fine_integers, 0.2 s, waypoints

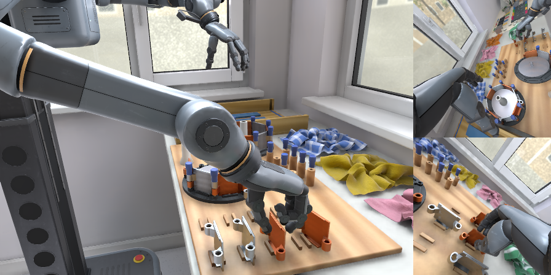R 434 -545 65, 8 0 -100, 100 -2 8, 19, tips 17 29 124, 25 65 125, 6 65 124, -13 40 67. L 499 -30 274, 1 -1 -100, -65 76 -1, 96, tips 17 13 122, 29 -106 123, 6 -107 125, -18 -107 121. Base. Camera 236 -916 368, 20 92 -34, 97 -23 -4
43358,-54518,6468,22038,21610,822,1917,1668,2914,12353,2511,6465,12483,560,6497,12434,-1311,4029,6653,49910,-2997,27449,-10800,29444,-129,9600,1686,1267,12195,2906,-10598,12349,560,-10690,12459,-1799,-10700,12100,0,0,0

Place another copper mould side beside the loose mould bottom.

43353,-54504,6451,22038,21601,833,1909,1667,2918,12356,2519,6457,12485,560,6427,12429,-1330,4013,6633,49881,-3004,27436,-10801,29445,-128,9600,1684,1260,12197,2906,-10594,12350,560,-10686,12460,-1799,-10704,12098,-1,-1,1
